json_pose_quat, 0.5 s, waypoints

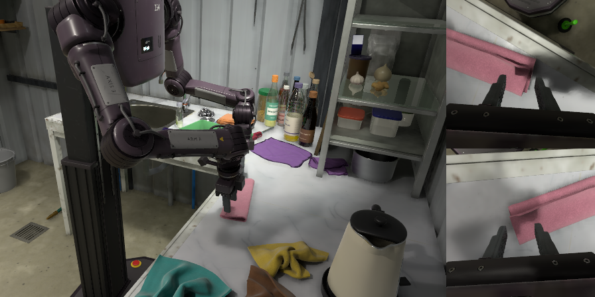R 400 -24 62, 4 22 -97, 12 97 22, 44. L 382 210 62, 7 -22 -97, -26 94 -23, 46. Camera 589 -929 676, -22 88 -42, 96 26 5
{"right": {"position": [0.400, -0.024, 0.062], "rotation": [0.013, 0.061, 0.992, 0.111], "gripper": 0.044}, "left": {"position": [0.382, 0.210, 0.062], "rotation": [0.020, -0.135, 0.984, -0.115], "gripper": 0.046}}

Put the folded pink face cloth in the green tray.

{"right": {"position": [0.411, -0.027, 0.048], "rotation": [-0.006, -0.035, 0.994, 0.108]}, "left": {"position": [0.393, 0.218, 0.047], "rotation": [0.003, -0.040, 0.993, -0.110]}}
